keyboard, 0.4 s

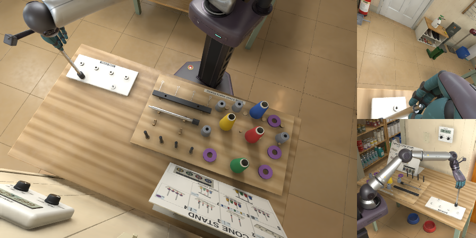R -435 632 512, 0 100 0, -61 0 79, 5, tips 12 36 124, 21 59 125, 4 53 125, -13 52 122, -28 54 109. Base. Camera 871, 2 94 34, 100 -2 0

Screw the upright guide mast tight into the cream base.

> a1 w1 q26 z11 thumb -1 -11 1 index 0 7 1 middle 0 7 0 ring 0 7 0 little 0 7 0
